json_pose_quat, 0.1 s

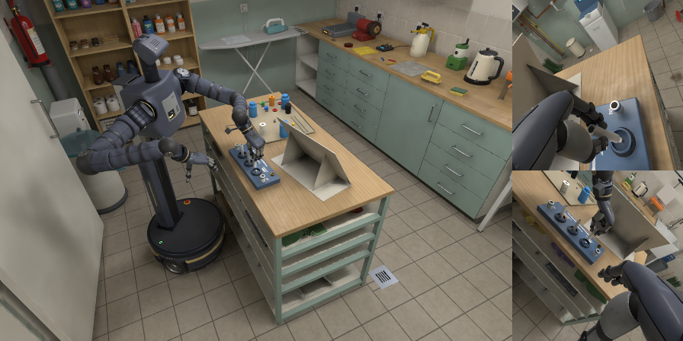R 432 -363 1093, 0 0 -100, 56 83 0, 96, tips 15 -12 123, 21 106 124, 4 106 125, -13 107 122, -28 104 102. L 574 -60 978, -1 -1 -100, -92 40 1, 6, tips 14 -34 124, 23 -56 125, 7 -54 126, -10 -43 56, -22 -41 51. Base. Camera 994 -1260 1930, -26 73 -63, 96 29 -5
{"right": {"position": [0.432, -0.363, 1.093], "rotation": [0.002, 0.295, 0.955, 0.001], "gripper": 0.096, "thumb": [0.015, -0.012, 0.123], "index": [0.021, 0.106, 0.124], "middle": [0.004, 0.106, 0.125], "ring": [-0.013, 0.107, 0.122], "little": [-0.028, 0.104, 0.102]}, "left": {"position": [0.574, -0.060, 0.978], "rotation": [0.006, 0.549, -0.836, 0.000], "gripper": 0.006, "thumb": [0.014, -0.034, 0.124], "index": [0.023, -0.056, 0.125], "middle": [0.007, -0.054, 0.126], "ring": [-0.010, -0.043, 0.056], "little": [-0.022, -0.041, 0.051]}, "base": [0.000, 0.000, 0.000]}

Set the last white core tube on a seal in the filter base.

{"left": {"position": [0.573, -0.060, 0.977], "rotation": [0.002, 0.549, -0.836, 0.001], "gripper": 0.000, "thumb": [0.015, -0.046, 0.120], "index": [0.022, -0.050, 0.122], "middle": [0.006, -0.047, 0.123], "little": [-0.021, -0.041, 0.051]}}
